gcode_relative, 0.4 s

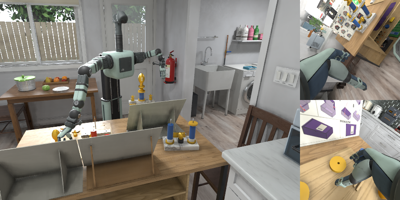R 378 -717 834, 35 -7 -93, -17 -99 1, 49, tips 13 -2 104, 13 81 105, 5 37 62, -8 34 55. L 218 400 1048, 0 1 -100, -77 64 0, 81, tips 13 10 103, 18 -89 104, 3 -90 105, -11 -90 102. Base. Camera 1431 -1128 1507, -63 70 -34, 74 67 1

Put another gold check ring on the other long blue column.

T1 G91 G1 X17.6 Y-15.9 Z-16.2 A0.0 B0.0 C0.0 S45.5
T1 M100 (thumb) 0.0 4.2 0.1
T1 M100 (index) -0.1 -3.5 0.0
T2 G91 G1 X-0.2 Y0.5 Z-0.1
